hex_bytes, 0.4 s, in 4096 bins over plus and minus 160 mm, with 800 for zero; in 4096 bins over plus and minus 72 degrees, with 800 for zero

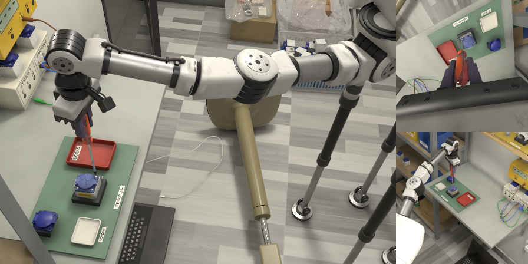R -251 802 634, -5 100 0, -34 -1 -94, 22. Base. Camera 1066, 0 79 61, 100 0 0

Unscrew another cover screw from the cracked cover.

80C7F0800803801D2EFFF800800800
